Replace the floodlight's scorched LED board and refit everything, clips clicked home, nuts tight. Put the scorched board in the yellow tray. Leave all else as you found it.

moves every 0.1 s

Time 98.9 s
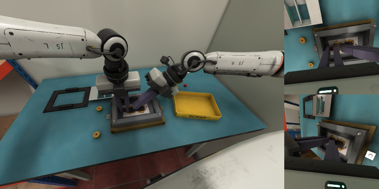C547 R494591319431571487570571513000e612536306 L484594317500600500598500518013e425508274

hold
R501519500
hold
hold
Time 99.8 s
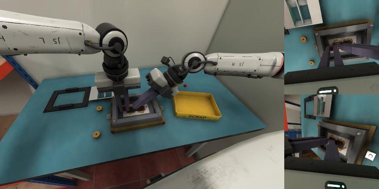C547 R494591319429570487568572514000e613537306 L484591317500600500598500518013e425507274

L499494501
L499497501
hold
hold
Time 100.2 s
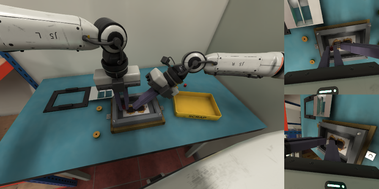C547 R494591319429570487568572513000e613537306 L484589316500600500598500518013e425506273

hold
hold
L499502503
hold
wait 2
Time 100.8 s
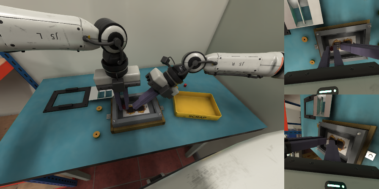C547 R494591319429570487568572513000e613537306 L484589317500600500598500518013e425506273

R500511500 L498493502
R500503500 L494484502
R500494500 L482480502
R500484500501500496500 L470480502
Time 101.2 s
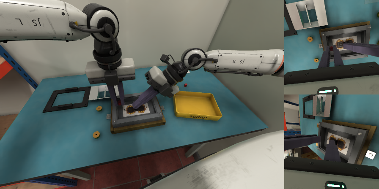C547 R494589318431571487570570513000e612536306 L480583317500600500598500518013e422503270

R500475500502499489500 L460485502
R500474500504499480528e468469522 L455491502
R501485501506500468500e444456531 L454495502
R503497501508501459500e422451532 L455497502
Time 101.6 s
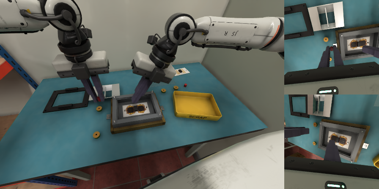C547 R494580318456589491587545517000e599524315 L462578318500600500598500518013e410503264

R504506502508500461500 L455499502
R503511501506500469500 L457499502
R502509500504500483500 L467499502
R501503500502500495500 L477499502
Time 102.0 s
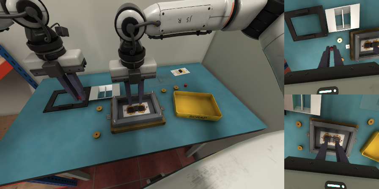C547 R496583319500600500598500519028e571512321 L443578319500600500598500518013e401505258

L488500501
L496500500
hold
hold
hold
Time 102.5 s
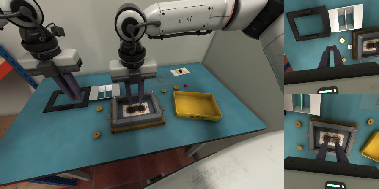C547 R496583319500600500598500519028e571512321 L441577319500600500598500518013e399505256

hold
L501500500
L501500499
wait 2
L500500500
hold
